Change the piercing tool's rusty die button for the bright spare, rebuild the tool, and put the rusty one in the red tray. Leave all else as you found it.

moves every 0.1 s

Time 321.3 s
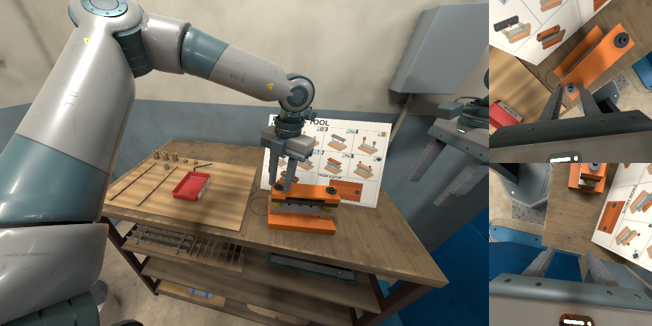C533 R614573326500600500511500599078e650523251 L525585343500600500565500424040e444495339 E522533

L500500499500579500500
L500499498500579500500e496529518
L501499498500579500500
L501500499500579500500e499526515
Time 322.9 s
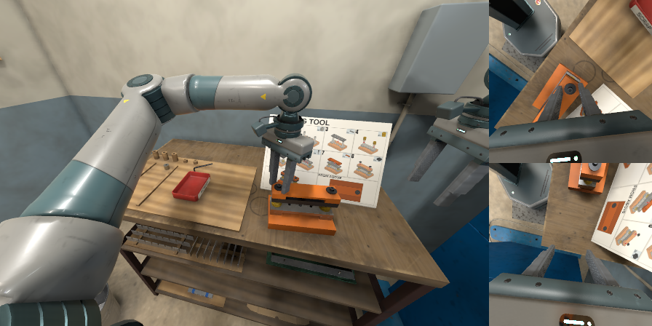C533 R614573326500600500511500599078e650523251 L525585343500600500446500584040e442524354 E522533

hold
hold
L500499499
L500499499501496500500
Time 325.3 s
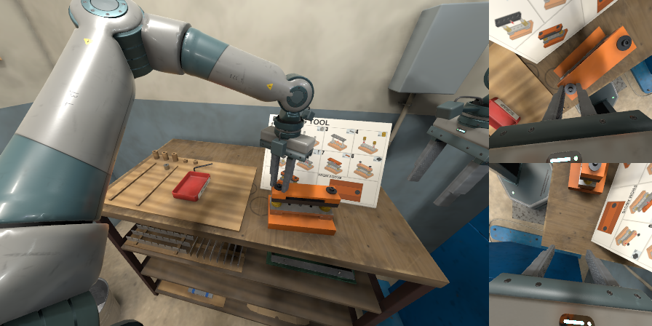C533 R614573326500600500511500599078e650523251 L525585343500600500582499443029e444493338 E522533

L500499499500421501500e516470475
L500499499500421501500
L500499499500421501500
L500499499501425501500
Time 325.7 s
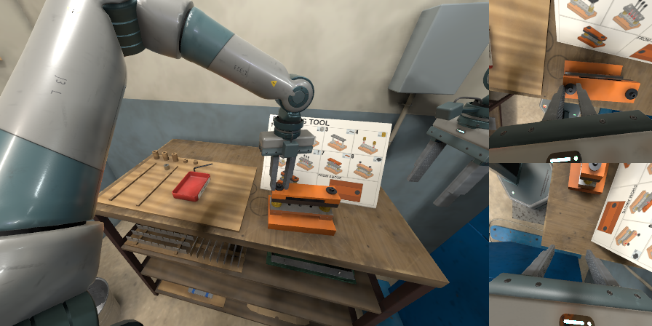C533 R614573326500600500511500599078e650523251 L525585343501600499599500512029e448484330 E522533

L500499499501444501500
L500499499501466501500
hold
hold
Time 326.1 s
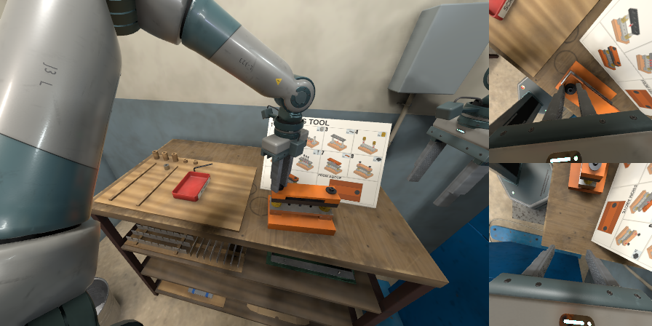C533 R614573326500600500511500599078e650523251 L525585343500600500576500565029e452478324 E522533

hold
hold
L500499499500500500510
hold
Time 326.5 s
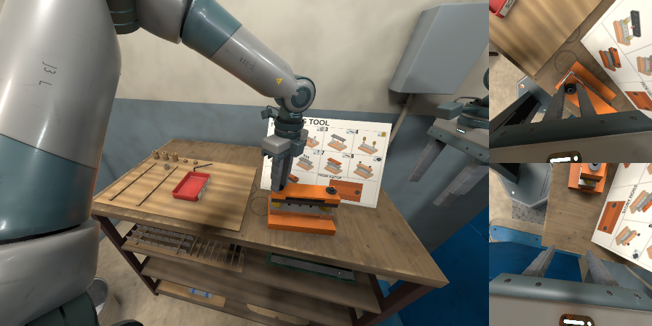C533 R614573326500600500511500599078e650523251 L525585343500600500575500566038e452478324 E522533

hold
hold
L500499499500504500500
L500499498500523500500e490519520
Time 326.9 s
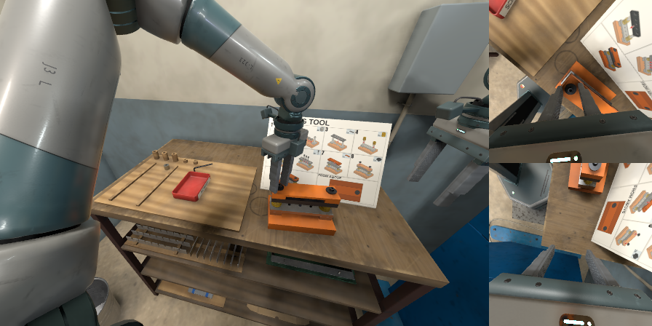C533 R614573326500600500511500599078e650523251 L525585343500600500576500565039e452478324 E522533

L500499498500546500500
L501499499500564500500
L500499500500574500500
L501499500500577500500
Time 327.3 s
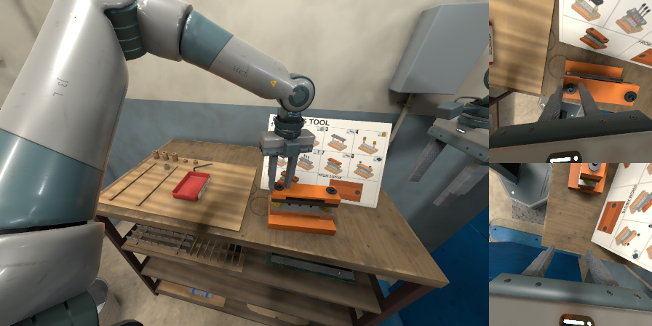C533 R614573326500600500511500599078e650523251 L525585343500600500600500506039e447486332 E522533

L500499499500578500500
L500499499500578500500e491531524
L500500499500579500500
L501500499500579500500
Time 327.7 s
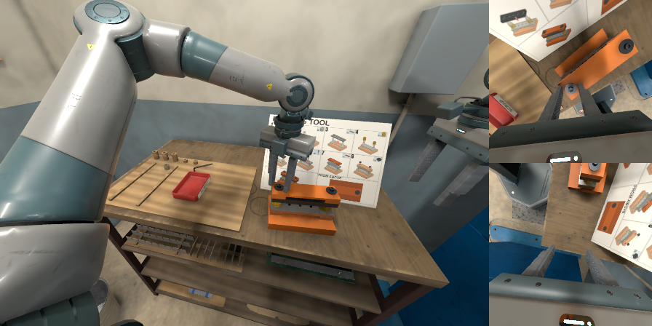C533 R614573326500600500511500599078e650523251 L525585343500600500572500431039e443496340 E522533

L501500498500579500500e496530519
L501500499500579500500
L500499498500579500500e497527515
L500499498500579500500
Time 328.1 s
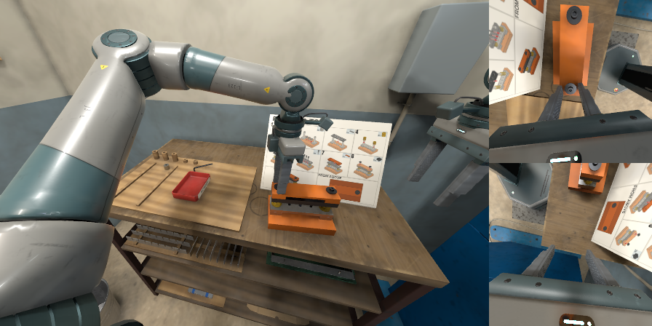C533 R614573326500600500511500599078e650523251 L525585343500600500498500400039e442504345 E522533

L500499499500578500500
L501500499500578500500e500526513
L501500499500579500500
L501500499500579500500
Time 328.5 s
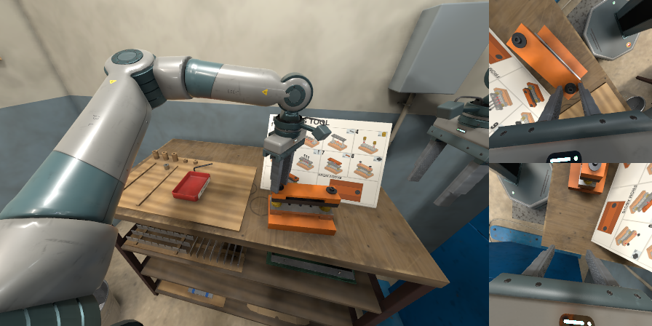C533 R614573326500600500511500599078e650523251 L525585343500600500425500434039e441512349 E522533

L500500498500579500500e502523510
L500500498500577501500
L500499499500575501500e503515506
L501499499500574500500e503513505
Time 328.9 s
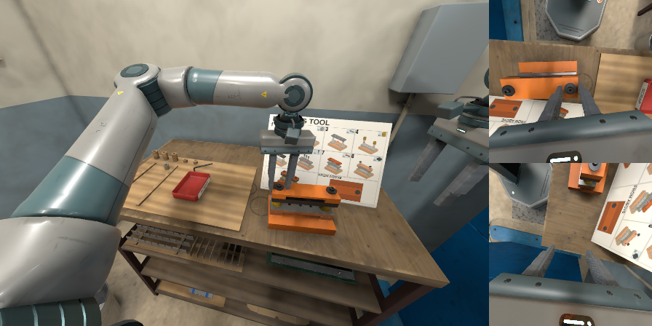C533 R614573326500600500511500599078e650523251 L525585343500600500400500509039e441518352 E522533

L501499499500576500500
L500500499500577500500
L500501499500577500500e503520507
L500502499500560500500
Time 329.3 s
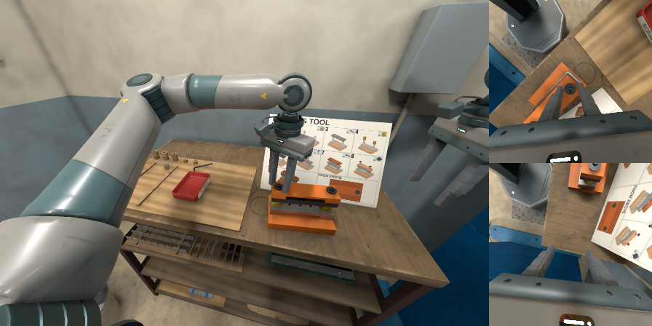C533 R614573326500600500511500599078e650523251 L525585343500600500437500578039e442523354 E522533

L501501498500538500461
hold
hold
hold
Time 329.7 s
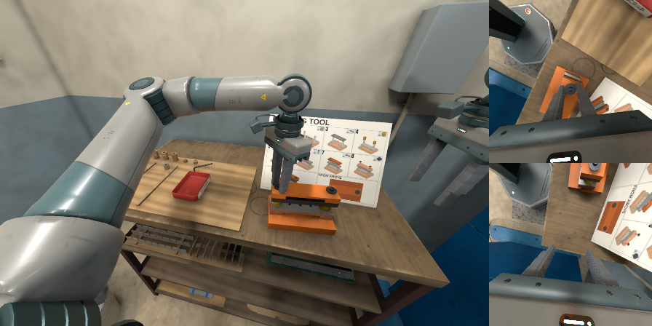C533 R614573326500600500511500599078e650523251 L525585343500600499457501590029e442525354 E522533

L500499499501499500500
L500499499501481500500
L500499499501459500500
L500499499500438501500e500484495
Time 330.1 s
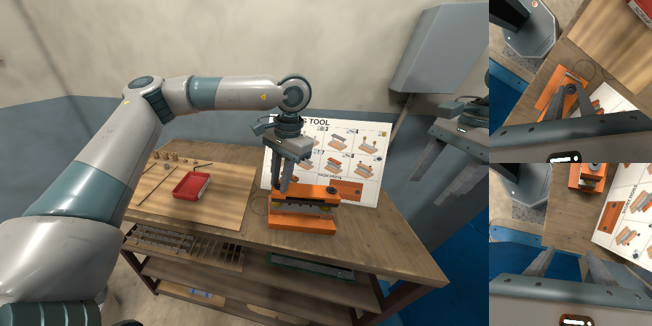C533 R614573326500600500511500599078e650523251 L525585343500600500444500583029e442524354 E522533

L500499499500428501500
L500499499500423501500
L500499499500422500500e500479492
L500499499501421500500
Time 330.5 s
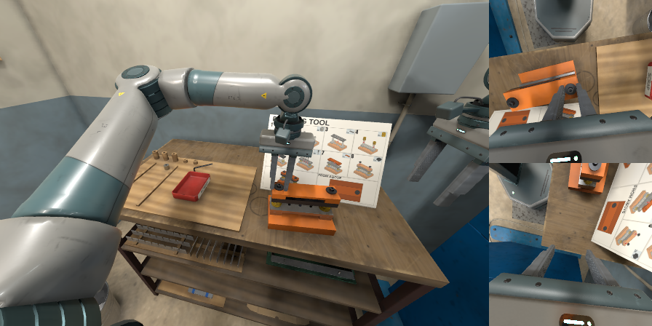C533 R614573326500600500511500599078e650523251 L525585343500600500401500511029e441519352 E522533

L500499499501421501500
L500499499500421501500e501477490
L500499499500421501500
L500499499500421500500
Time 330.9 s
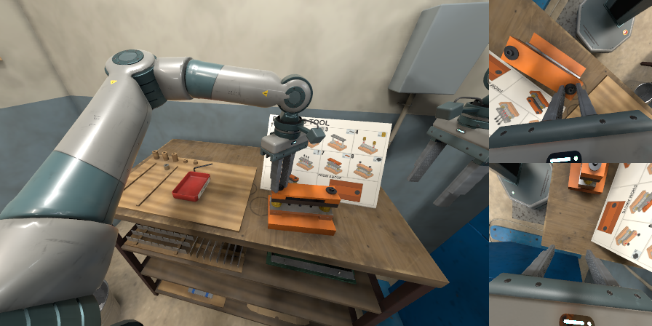C533 R614573326500600500511500599078e650523251 L525585343500600500425500434029e441512349 E522533

L500499499501421500500e503475487
L500499499501421500500
L500499499500421501500
L500499499500421501500e506473484
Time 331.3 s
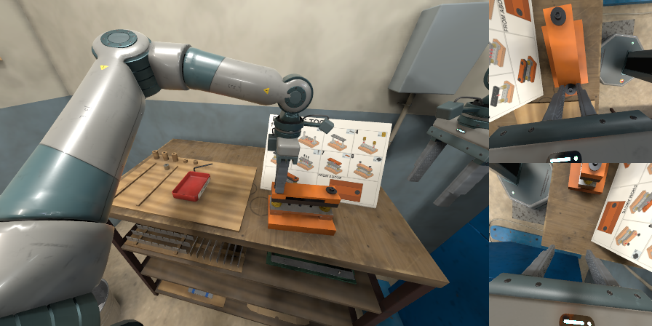C533 R614573326500600500511500599078e650523251 L525585343500600500488500401029e442504345 E522533

L500499499500421501500
L500499499501421501500
L500499499501421501500e509472481
L500499499501421500500
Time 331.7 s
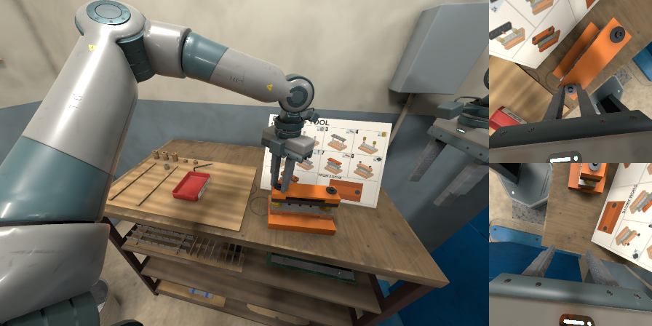C533 R614573326500600500511500599078e650523251 L525585343500600499573500431029e444496340 E522533

L500499499501420500500e512470477
L500499499501421500500
L500499499500421501500
L500499499500421501500e519470472
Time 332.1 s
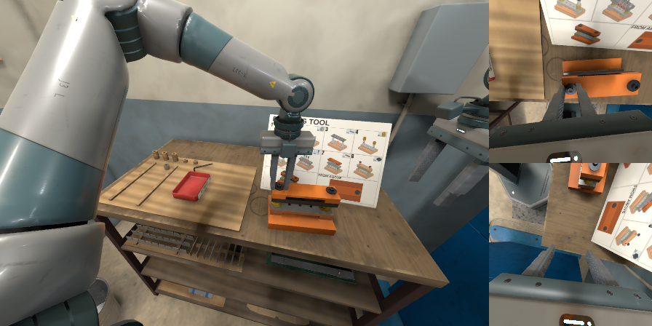C533 R614573326500600500511500599078e650523251 L525585343500600500600500507029e447487333 E522533

L500499499500422501500
L500498499501439501500
L500498499501462501500
hold
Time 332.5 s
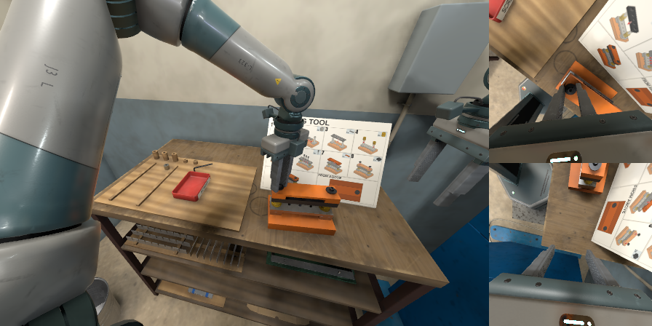C533 R614573326500600500511500599078e650523251 L525585343500600500577500563029e451479325 E522533

hold
hold
hold
L500499499500500500511
